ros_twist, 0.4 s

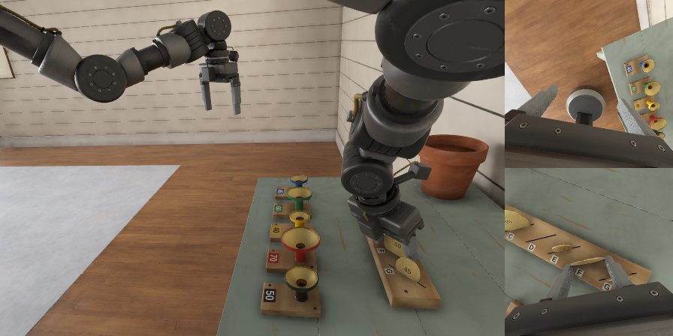R 581 -409 865, 44 -14 -89, -29 -96 0, 59. L 640 107 1065, 0 0 -100, 0 -100 0, 110. Camera 65 -552 1231, 67 64 -38, 67 -74 -6

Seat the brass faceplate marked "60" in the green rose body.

right_twist: {linear: {x: 0.005, y: 0.027, z: 0.085}, angular: {x: -0.06, y: 0.01, z: 0.12}}
right_gripper: {position: 0.054}
left_twist: {linear: {x: 0.000, y: 0.000, z: 0.000}, angular: {x: 0.00, y: 0.00, z: 0.00}}
left_gripper: {position: 0.110}
